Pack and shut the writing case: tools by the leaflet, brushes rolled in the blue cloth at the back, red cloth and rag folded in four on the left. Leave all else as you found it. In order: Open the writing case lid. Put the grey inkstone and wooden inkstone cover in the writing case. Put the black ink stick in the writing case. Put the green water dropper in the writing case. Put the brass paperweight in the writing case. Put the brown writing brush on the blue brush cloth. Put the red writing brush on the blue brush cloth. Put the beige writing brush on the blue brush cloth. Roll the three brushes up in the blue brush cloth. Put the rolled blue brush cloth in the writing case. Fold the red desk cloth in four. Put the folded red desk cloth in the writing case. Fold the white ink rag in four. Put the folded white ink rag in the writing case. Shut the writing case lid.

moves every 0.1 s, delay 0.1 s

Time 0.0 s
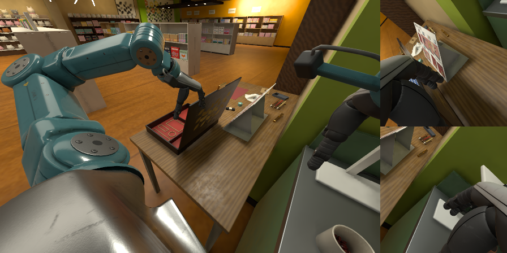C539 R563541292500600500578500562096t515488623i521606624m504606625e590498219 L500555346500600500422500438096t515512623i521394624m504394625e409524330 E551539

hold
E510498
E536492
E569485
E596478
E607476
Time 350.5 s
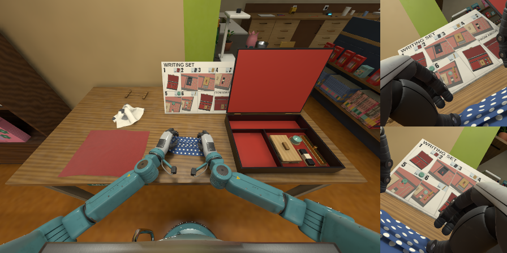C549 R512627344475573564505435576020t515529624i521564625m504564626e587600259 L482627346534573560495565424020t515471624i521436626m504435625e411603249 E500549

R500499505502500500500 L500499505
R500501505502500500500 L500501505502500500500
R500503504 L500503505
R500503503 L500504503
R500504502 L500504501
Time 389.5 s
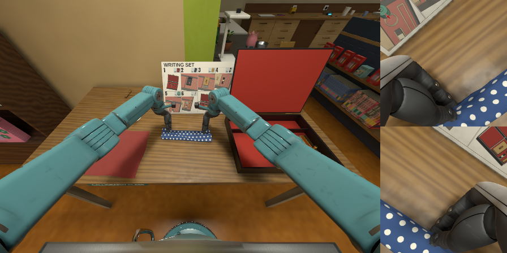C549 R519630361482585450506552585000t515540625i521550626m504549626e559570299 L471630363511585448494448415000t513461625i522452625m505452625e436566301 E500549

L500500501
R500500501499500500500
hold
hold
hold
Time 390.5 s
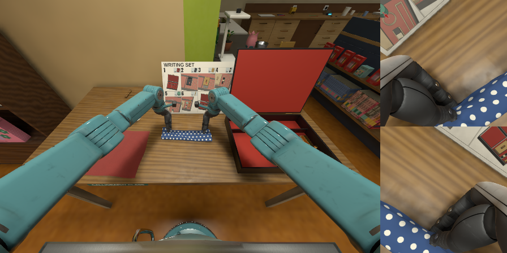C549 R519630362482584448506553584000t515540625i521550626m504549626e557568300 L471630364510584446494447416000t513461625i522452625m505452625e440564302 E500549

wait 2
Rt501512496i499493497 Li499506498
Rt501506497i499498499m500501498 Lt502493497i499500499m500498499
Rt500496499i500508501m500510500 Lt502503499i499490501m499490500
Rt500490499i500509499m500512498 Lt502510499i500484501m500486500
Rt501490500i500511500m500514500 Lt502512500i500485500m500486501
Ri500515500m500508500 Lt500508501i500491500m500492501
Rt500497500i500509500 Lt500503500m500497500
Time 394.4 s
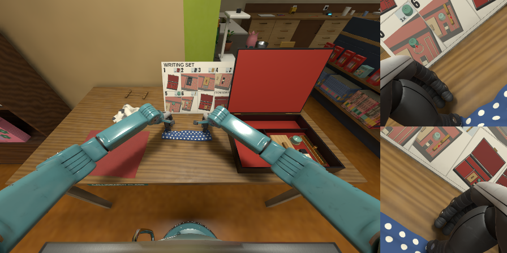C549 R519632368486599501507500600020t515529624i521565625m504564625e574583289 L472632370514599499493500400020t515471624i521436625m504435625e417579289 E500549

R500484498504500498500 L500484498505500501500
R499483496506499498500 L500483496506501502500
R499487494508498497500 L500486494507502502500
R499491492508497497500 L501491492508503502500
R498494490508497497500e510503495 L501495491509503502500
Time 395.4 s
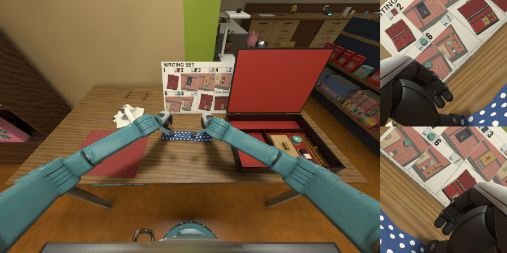C549 R518622360495596526498474597020t515529624i521565625m504564625e582586283 L472622363509596525485526405020t515471624i521436625m504435625e408583282 E500549

R496500484506497497500 L502500485506503502500e491503490
R497500488504498498500 L502500489504502501500
R499501494502499499500 L501500495502501500500
hold
L500500500
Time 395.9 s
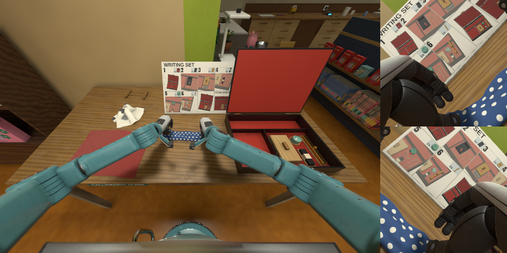C549 R517621354498594534494466594020t515529624i521565625m504564625e584589279 L473622357507594533480534408020t515471624i521436625m504435625e404585277 E500549

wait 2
Lt501500500i500498500
Lt520496500i501486502m500492503
Lt541474490i503454496m499469505
Lt548455474i504433480m500440497
Lt530443460i504443475m500430481
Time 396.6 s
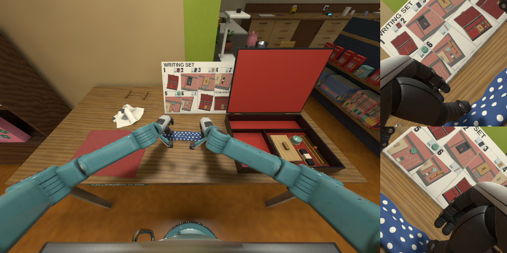C549 R516621354498594534494466594020t515529624i521565625m504564625e584589279 L473622357507594533480534408032t546458621i523406626m504416630e404585277 E500549

Lt499446457i503464475m501443472
Lt490466472
Lt493486487i500494493
Lt495495497i500497496m500497496
Lt495498501i500499498
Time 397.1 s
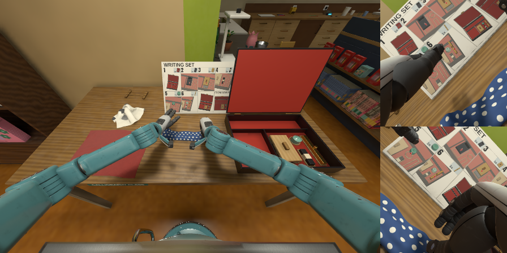C549 R516621354498594534494466594020t515529624i521565625m504564625e584589279 L473622357507594533480534408031t560398574i527357598m505347603e404585277 E500549

Rt508503500i501507501m500502501 Lt496499501i500500499
Rt532517495i502529500m500512503 Lt498499500
Rt547535482i503553491m500544503 Lt498499499
Rt542551466i504563477m500572488 Lt497498500
Rt515556457i503546476m501568478 Lt499500500
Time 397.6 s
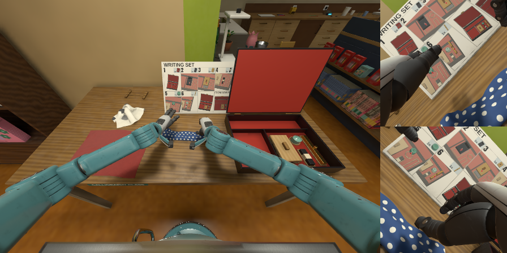C549 R516621354498594534494466594032t555551616i524605623m504593631e584589279 L473622357507594533480534408029t555396574i527357596m504347602e404585277 E500549

Rt495543465 Lt501500500
Ri501508492
Rt493509493i501506494m500509491
Rt494503500i501505495
Rt496501501
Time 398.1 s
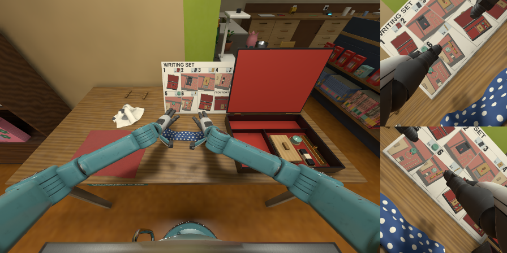C549 R516621354498594534494466594029t559603574i527642599m505651605e584589279 L473622357507594533480534408029t556396574i527357596m504347602e404585277 E500549

Rt497501500
Rt501500499
Rt500500499
hold
hold
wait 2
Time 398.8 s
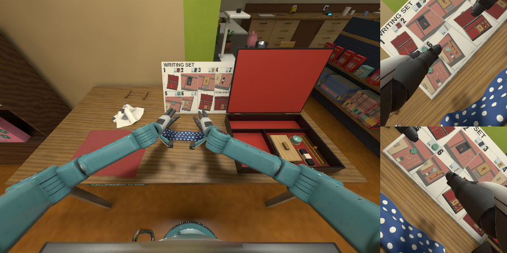C549 R516621354498594534494466594030t555604574i527644597m505653602e584589279 L473622357507594533480534408029t556396574i527357596m504347602e404585277 E500549

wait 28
R498502498501500500500 L500503498501500500500
R497506495501499500500 L501507495501501500500
R495509493 L501510493501502500500
R495510492501499500500 L501511492
R495512492502498500500 L501512492501501500500
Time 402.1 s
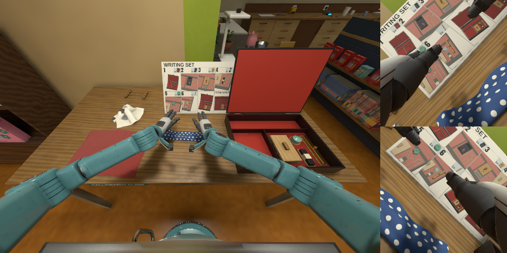C549 R515624353497594535493465593030t555604574i527644597m505653602e583590278 L473624356508594534479535409029t556396574i527357596m504347602e404587275 E500549

R495513492 L501513492502502500500
R495514492501498500500 L501515492502502499500
R495514493501498500500e500503495 L501515493501502499500
R496516493502498500500e500503495 L501515494501502500500
R497516494502498501500 L501515495502502500500
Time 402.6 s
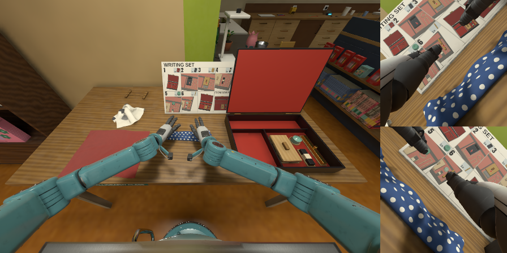C549 R512630348496593537490463592030t555604574i527644597m505653602e583593274 L474631352510593536477537410029t556396574i527357596m504347602e404590270 E500549

R497516495501498501500 L500517495502502499500
R498515497501498500500 L500516497502502499500
R498517498502498500500 L500516498
R499517499 L500516499501501500500
R500516499 L500515499
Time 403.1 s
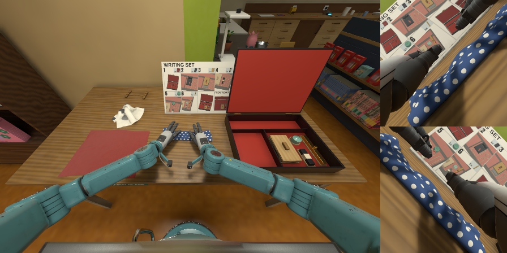C549 R511639346494592540487460591030t555604574i527644597m505653602e582596271 L474640350512592539474540412029t556396574i527357596m504347602e405593266 E500549

R500513499 L500513500
R500510500 L500511500
R500508500 L500508500e501500501
R500505500 L501504500
hold
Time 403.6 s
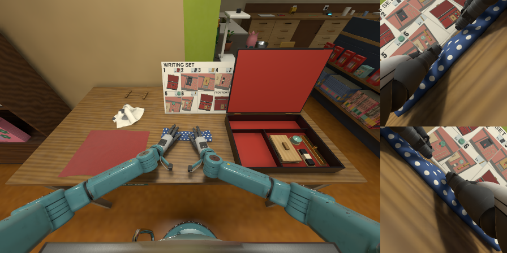C549 R511645346494591540486459590030t555604574i527644597m505653602e580598269 L474646349512591539473541413029t556396574i527357596m504347602e407595265 E500549

hold
hold
hold
hold
hold
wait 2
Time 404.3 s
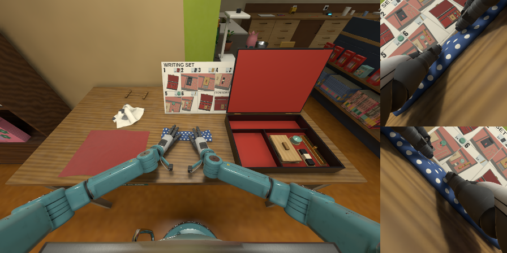C549 R511646346494591540486459590030t555604574i527644597m505653602e580598269 L475646349512591539473541413029t556396574i527357596m504347602e407595265 E500549

hold
hold
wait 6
R500501500 L500501500
R500503500 L500503500
R500504500 L500504500
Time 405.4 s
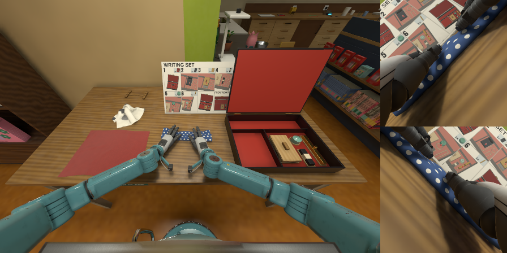C549 R511646346494591540486459590030t555604574i527644597m505653602e580598269 L475647349512591539473541413029t556396574i527357596m504347602e407595265 E500549

R500503500 L500503500
hold
hold
hold
hold
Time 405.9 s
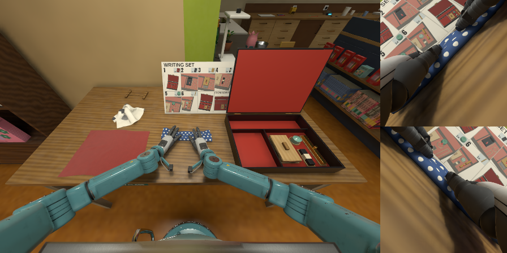C549 R511647346494591540486459590030t555604574i527644597m505653602e580598269 L475648349512591539474541413029t556396574i527357596m504347602e407596265 E500549

hold
hold
hold
hold
hold
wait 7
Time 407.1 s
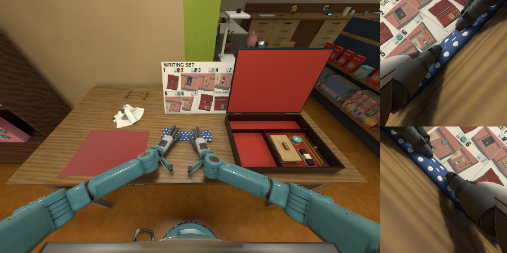C549 R511647346494591540486459590030t555604574i527644597m505653602e580598269 L475648349512591539473541413029t556396574i527357596m504347602e407596265 E500549

hold
hold
hold
hold
hold
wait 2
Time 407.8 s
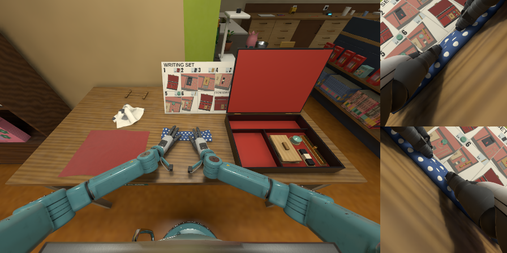C549 R511647346494591540486459590030t555604574i527644597m505653602e580598269 L475648349512591539473541413029t556396574i527357596m504347602e407596265 E500549

hold
hold
hold
hold
hold
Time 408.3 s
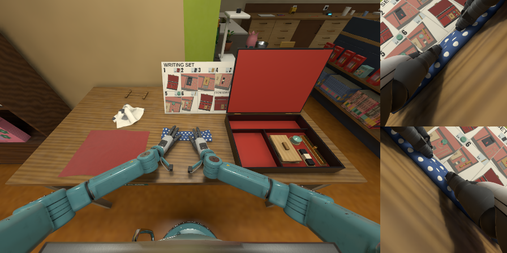C549 R511647346494591540486459590030t555604574i527644597m505653602e580598269 L475648349512591539473541413029t556396574i527357596m504347602e407596265 E500549

R500501498 L500501499
R500501497 L500501497
R500501496 L500501496
R500500495 L499501495
R500500494 L500500494
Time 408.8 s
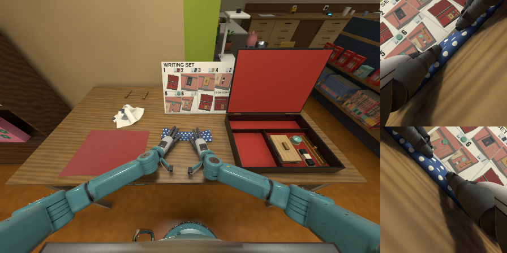C549 R511648345494591540486459590030t555604574i527644597m505653602e580598268 L474648348512591539473541413029t556396574i527357596m504347602e407596264 E500549

R500500493 L500500493
R500501493e503499499 L500500493
R499501493 L500500493
R499499494 L500500494
R500500493 L500501494
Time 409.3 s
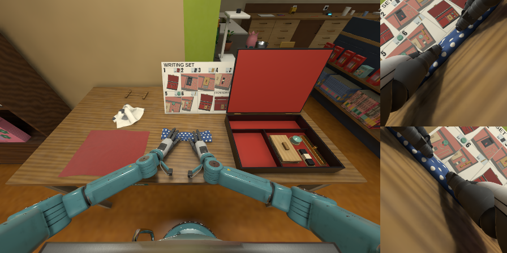C549 R511648341494591540486459590030t555604574i527644597m505653602e581599267 L474648345512591539474541413029t556396574i527357596m504347602e406596261 E500549

R500500493 L500500493
R500500493 L500500493
R500500494i500499500 L500500493
R500501494 L500500494
R500501493i500500499 L500500493
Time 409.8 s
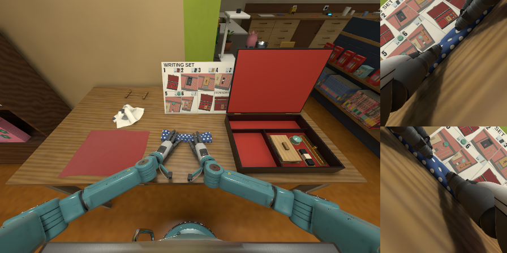C549 R511648338494591540486459590030t555604574i527644597m505653602e582599265 L474648341512591539474541413029t556396574i527357596m504347602e405597259 E500549

R500500493 L500500493i500500501
R500500493i499499500 L500500493
R500500494i499499501 L500500494
R500500494 L500501494t501500500
R500500493i500499502 L500501494t500501500
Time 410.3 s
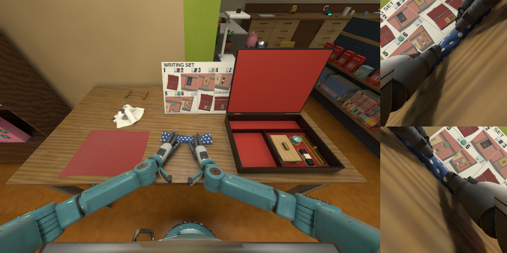C549 R511648334494591540486459590030t555604574i527644595m505653602e583600263 L474648338512591539474541413030t556396574i527356596m504347602e404597257 E500549

R500500494 L500500494
R500500495i500500501 L500500494t497499500i500502502
R499500496 L500500495t498499500
R499500497 L500500497t494497500
R500500498 Lt499500500i501500500
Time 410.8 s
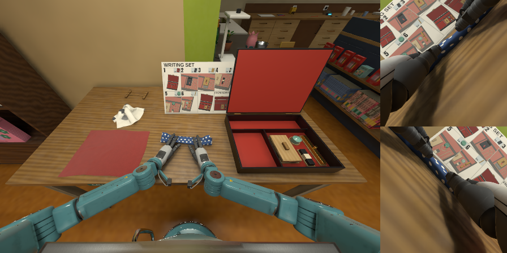C549 R511648332494591540486459590030t555604574i527644596m505653602e584601261 L474648335512591539474541413029t555396574i526357597m504347602e403598254 E500549

Lt501500500
hold
Ri501499501
L500500500
Lt501500500
Ri500499501 Li500501501
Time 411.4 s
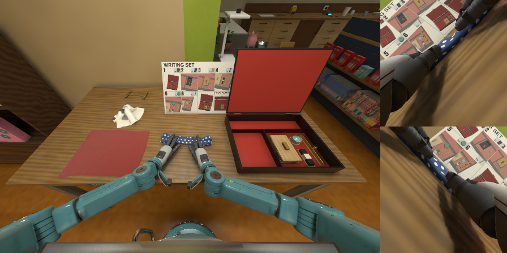C549 R511647331494591540486459590030t555604574i527644597m505653602e584601261 L474648335512591539474541413029t555396574i527356597m504347602e403598254 E500549

Lt501501500
Lt498500500
Ri500499501 Lt499500500
hold
Ri500498501 Lt501500500
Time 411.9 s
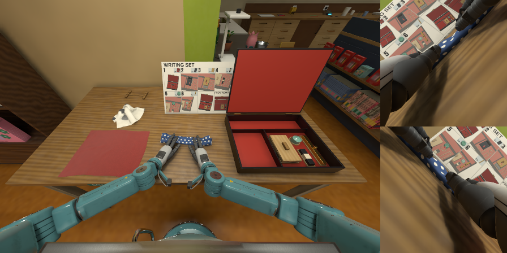C549 R511647331494591540486459590030t555604574i527644597m505653602e584601261 L474648335512591539474541413029t555396574i527357597m504347602e403598254 E500549

Li499500500
hold
hold
Ri500498502
hold
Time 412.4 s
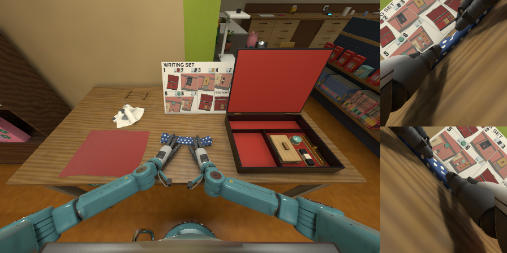C549 R511647331494591540486459590030t555604574i527643596m505653602e584601261 L474648334512591539474541413030t556396574i526357597m504347602e403598254 E500549

Ri500499502
hold
Ri499499502 Li500500501
hold
hold
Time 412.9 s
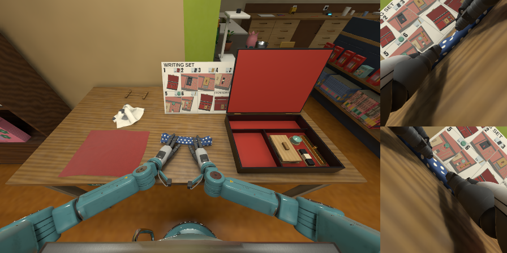C549 R511647331494591540486459590030t555604574i527643597m505653602e584601261 L474648335512591539474541413030t556396574i526356596m504347602e403598254 E500549

Ri500499502 Li501499499
Li501499498
hold
hold
hold
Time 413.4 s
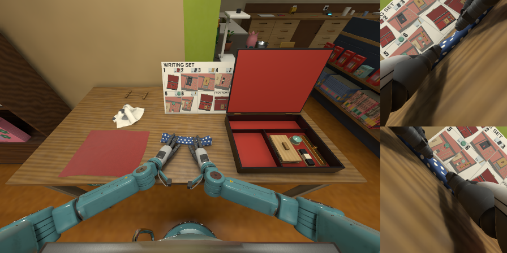C549 R511647331494591540486459590030t555604574i526644597m505653602e584601261 L474648335512591539474541413030t556396574i527356597m504347602e403598254 E500549

hold
Ri500499501
hold
Li500498497
Li500498496
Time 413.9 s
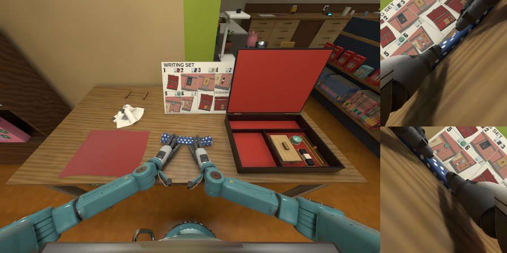C549 R511647331494591540486459590030t555604574i526644597m505653602e584601261 L474648335512591539474541413030t556396574i527356597m504347602e403598254 E500549

Ri501498501 Li500498496
R500500499 L500501498i500498495
R500500497 L500501497i500497493
R500501495 L499500495i501496492
R500501494i500499501 L500500494i501499497
R500500493 L500500493i500502503
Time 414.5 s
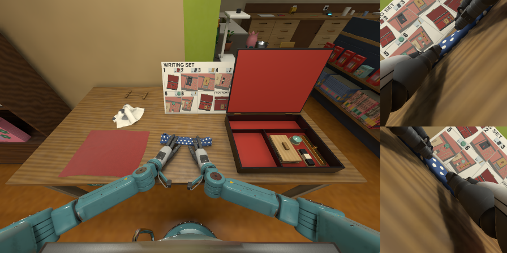C549 R511647330494591540486459590030t555604574i527643596m505653602e584601260 L474648333512591539474541413031t556396574i527354592m504346601e402598253 E500549

R500500492 L500500493i500504506m500501501
R500501492e503500499 L500500492i500502504m500501502
R500501493i499500501 L500500492i500501503
R500500493 L500501493e496498498
R500500492i499500500 L500501493m500502502
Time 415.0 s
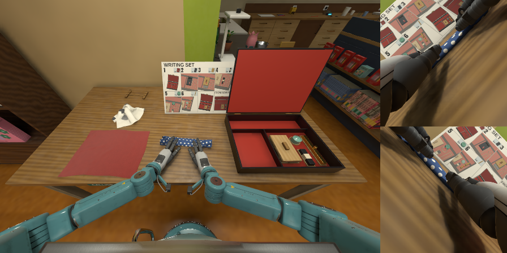C549 R511647326494591540486459590030t555604574i527643597m505654601e585601259 L474648329512591539474541413031t556396574i527355596m504346601e401598250 E500549

R500500492 L500500492
R500501492 L500501492
R500501492 L500501492i500501500
R500500493 L500501492
R500500493i500499502 L500501492m501502502
